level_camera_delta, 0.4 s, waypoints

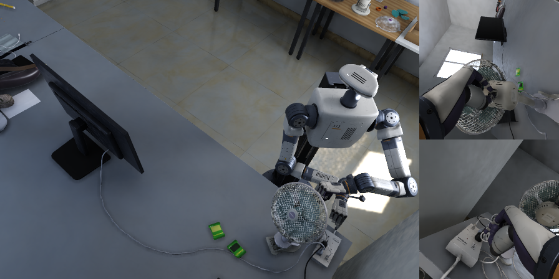R 793 1582 664, -25 73 -64, -27 -69 -67, 0, tips 21 45 80, 17 48 124, 6 43 74, -10 40 67, -22 39 60. L 612 1361 693, -50 72 -48, 85 29 -43, 0, tips 15 -36 123, 16 -56 124, 7 -45 63, -11 -43 56, -22 -42 51. Base. Camera 1688, 8 80 59, 100 -10 0

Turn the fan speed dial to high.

R500500499t501500500i500500500m500500500r500500500l500500500 L499502498520461512501t502488496i502513495m500500500r500500500l500500500 B500500500
